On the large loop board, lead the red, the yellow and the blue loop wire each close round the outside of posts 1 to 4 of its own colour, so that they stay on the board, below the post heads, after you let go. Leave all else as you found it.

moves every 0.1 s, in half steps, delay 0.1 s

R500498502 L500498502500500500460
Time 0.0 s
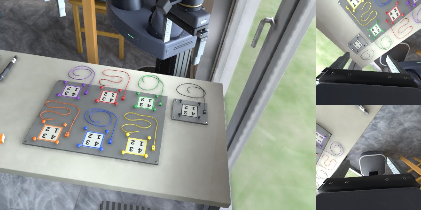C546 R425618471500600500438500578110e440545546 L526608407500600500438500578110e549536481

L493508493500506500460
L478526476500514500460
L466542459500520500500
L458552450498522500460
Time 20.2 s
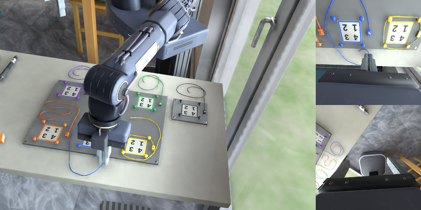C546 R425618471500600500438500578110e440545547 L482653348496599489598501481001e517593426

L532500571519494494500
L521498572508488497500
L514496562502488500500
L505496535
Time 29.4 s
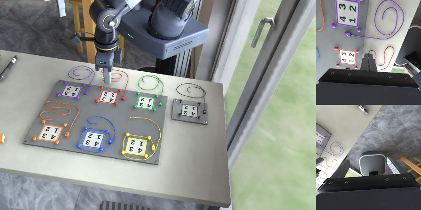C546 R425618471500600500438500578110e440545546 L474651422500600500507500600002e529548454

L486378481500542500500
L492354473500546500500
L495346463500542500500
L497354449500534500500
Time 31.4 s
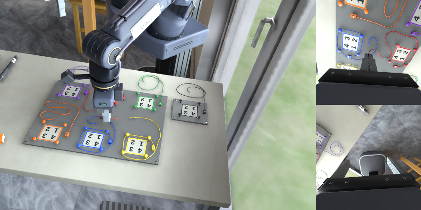C546 R425618471500600500438500578110e440545547 L480651380500600500486500599002e524565438

L540512548500396500500e520464528
L533504553500398500500
L530500561500398500500
L530500569500404500500
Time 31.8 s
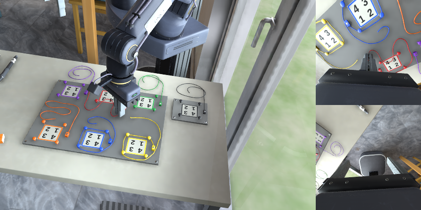C546 R425618471500600500438500578110e440545546 L488654390500600500421500561002e528557444

L523498576500422500500
L519498582500438500500
L509498555502466500500
L504498522502486500500
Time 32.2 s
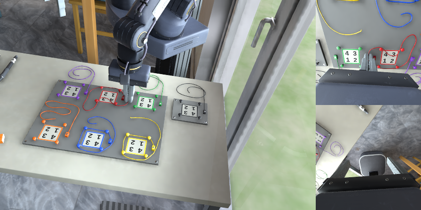C546 R425618471500600500438500578110e440545546 L493654405500600499401500514002e530548454

hold
hold
L502498538
L507498573
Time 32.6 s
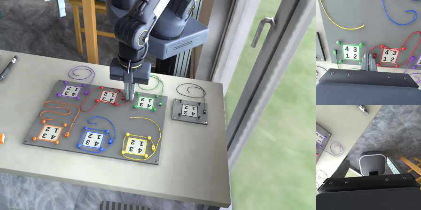C546 R425618471500600500438500578110e440545546 L493654406500600500401500511002e531547455

L510496589
L510498587
L510500587
L510498589
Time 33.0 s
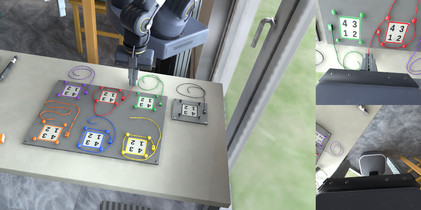C546 R425618471500600500438500578110e440545546 L495654425500600500401500511002e535542464

L510498589
L510498585
L506498563
L504498541
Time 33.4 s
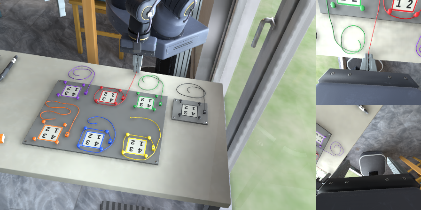C546 R425618471500600500438500578110e440545546 L497654442500600500401500511002e540538472

L504500526
L504500522
hold
hold
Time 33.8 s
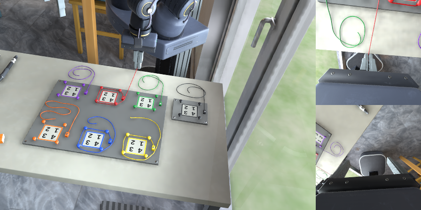C546 R425618471500600500438500578110e440545546 L497654446499600499401500511002e542537474

hold
L497498506502466498500
L490498501502430498500
L474500498502414500500
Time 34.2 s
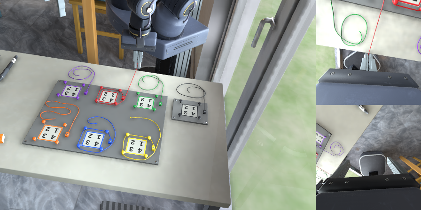C546 R425618471500600500438500578110e440545546 L497654446500600499400500495002e542537475

L456500496502412500500
L445500491502410500500
L441502485502412500500
L446504479500414500500
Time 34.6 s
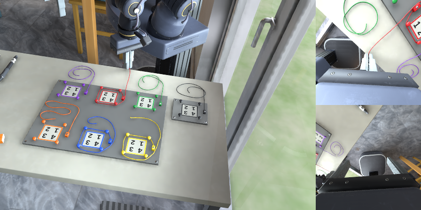C546 R425618471500600500438500578110e440545546 L487654444500600500423500436002e535538471

L446504475500412500500
L449504469498414502500
L455504468498420502500e457514482
L472502479500448500500
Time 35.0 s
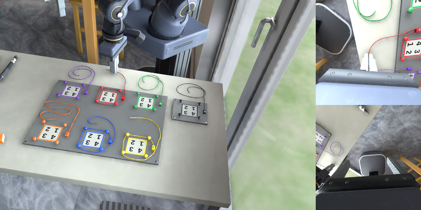C546 R424618471500600500438500578110e440545546 L476655438500600500476500403002e524540467

hold
hold
L502498502498500502500
hold
